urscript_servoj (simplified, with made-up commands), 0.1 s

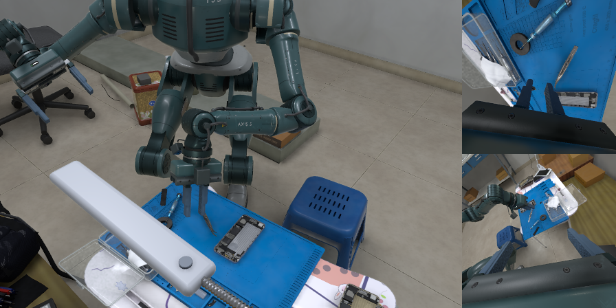R joints 21 51 3 117 -84 84 -13, 435 -238 755, 34 72 -60, 78 -57 -24, 110. L joints 47 18 -55 92 28 -91 -95, 547 82 557, 42 0 -91, -50 84 -23, 26. Torso joints 100. Camera 1133 235 1196, -78 -9 -61, -13 99 2
right: servoj([0.3657, 0.8967, 0.0530, 2.0423, -1.4681, 1.4619, -0.2283])
right: rq_move(0)
left: servoj([0.8216, 0.3175, -0.9561, 1.5974, 0.4931, -1.5797, -1.6617])
left: rq_move(196)
set_torso([0.100])

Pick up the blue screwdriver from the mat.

left: servoj([0.8003, 0.3392, -1.0460, 1.6920, 0.3665, -1.5400, -1.6620])
